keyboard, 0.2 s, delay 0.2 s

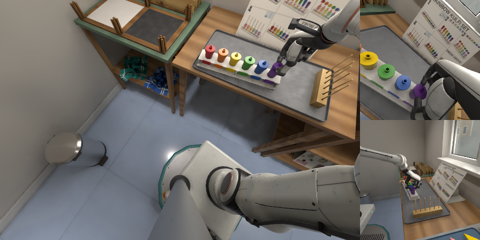R 433 461 427, -6 99 -14, 38 15 91, 23, tips 24 36 155, 24 97 156, 9 64 89, -15 61 79, -31 60 72. Base. Camera 550, 0 93 37, 100 0 0

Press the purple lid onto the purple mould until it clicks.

> a1 f3 i4 l1 x15
